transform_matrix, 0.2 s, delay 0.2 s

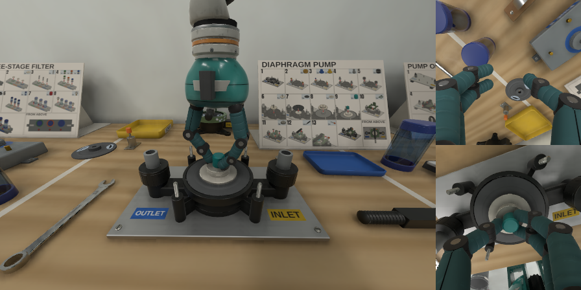R 420 2 88, 1 -1 -100, -25 -97 0, 10, tips 0 -14 144, 12 15 147, -12 12 146. L 459 474 207, 1 -1 -100, 72 70 0, 40, tips 0 29 145, 12 -28 147, -12 -28 147. Base. Head 0 25. Camera 200 0 213, 91 0 -42, 0 -100 0
right matrix: 0.968 -0.251 0.009 0.420 -0.251 -0.968 -0.006 0.002 0.010 0.004 -1.000 0.088; gripper: 0.010; thumb: 0.000 -0.014 0.144; index: 0.012 0.015 0.147; middle: -0.012 0.012 0.146
left matrix: -0.697 0.717 0.005 0.459 0.717 0.697 -0.010 0.474 -0.011 -0.004 -1.000 0.207; gripper: 0.040; thumb: 0.000 0.029 0.145; index: 0.012 -0.028 0.147; middle: -0.012 -0.028 0.147
base: 0.000 0.000 0.000
head: 0.000 0.438

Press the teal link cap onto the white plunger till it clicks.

right matrix: 0.968 -0.251 0.008 0.420 -0.251 -0.968 -0.007 0.002 0.010 0.005 -1.000 0.091; gripper: 0.000; thumb: 0.000 0.006 0.135; index: 0.012 -0.003 0.140; middle: -0.012 -0.004 0.139
left matrix: -0.697 0.717 0.004 0.459 0.717 0.697 -0.010 0.474 -0.010 -0.004 -1.000 0.206; thumb: 0.000 0.028 0.145
head: 0.002 0.437
